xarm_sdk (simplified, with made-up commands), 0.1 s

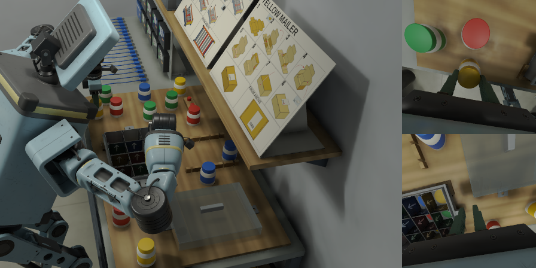R 335 -340 131, 0 0 -100, -34 -94 0, 18. L 367 194 92, 0 0 -100, -34 -94 0, 46. Base. Camera -316 -1271 1208, 51 59 -62, 79 -60 8
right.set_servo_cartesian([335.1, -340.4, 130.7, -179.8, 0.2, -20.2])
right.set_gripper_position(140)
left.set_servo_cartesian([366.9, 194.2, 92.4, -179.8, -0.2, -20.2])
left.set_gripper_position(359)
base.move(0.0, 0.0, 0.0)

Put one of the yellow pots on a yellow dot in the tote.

right.set_servo_cartesian([334.8, -340.7, 130.9, -179.8, 0.2, -20.2])
left.set_servo_cartesian([367.8, 180.2, 124.4, -179.9, -0.2, -20.3])
left.set_gripper_position(282)
